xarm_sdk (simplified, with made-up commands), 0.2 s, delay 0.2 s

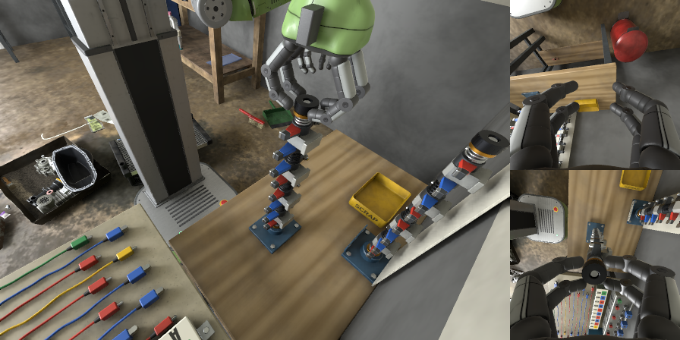R 550 9 1091, 0 0 -100, 99 15 0, 26, tips 18 -21 131, 18 20 130, -18 20 130, -18 -21 130. L 293 438 939, 44 -10 -89, 21 98 0, 50, tips 19 33 147, 18 -33 147, -18 -33 147, -18 33 147. Base. Camera 708 -250 1285, -46 48 -75, 68 74 5
right.set_servo_cartesian([550.2, 9.3, 1091.2, -179.9, -0.2, 98.6])
right.set_gripper_position(172)
right.move_thumb(18.0, -21.2, 130.5)
right.move_index(18.4, 20.3, 130.0)
right.move_middle(-18.4, 20.3, 130.2)
right.move_ring(-18.4, -20.7, 130.5)
left.set_servo_cartesian([293.3, 438.3, 939.1, -179.7, 26.6, 167.9])
left.set_gripper_position(336)
left.move_thumb(18.9, 33.0, 146.9)
left.move_index(18.4, -32.8, 146.6)
left.move_middle(-18.4, -32.9, 146.7)
left.move_ring(-18.4, 32.7, 146.8)
base.move(0.0, 0.0, 0.0)

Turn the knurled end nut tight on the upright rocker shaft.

right.set_servo_cartesian([549.3, 10.5, 1091.5, -179.8, -0.1, 150.1])
right.set_gripper_position(178)
right.move_thumb(18.1, -21.5, 130.5)
right.move_index(18.4, 21.3, 131.0)
right.move_middle(-18.4, 19.9, 129.6)
right.move_ring(-18.4, -21.0, 130.6)
left.set_servo_cartesian([293.2, 438.3, 939.4, -179.8, 26.7, 167.9])
left.set_gripper_position(335)
left.move_thumb(18.9, 33.1, 146.9)
left.move_index(18.4, -32.6, 146.7)
left.move_middle(-18.4, -33.1, 147.0)
left.move_ring(-18.4, 32.9, 146.9)
base.move(0.0, 0.1, 0.0)
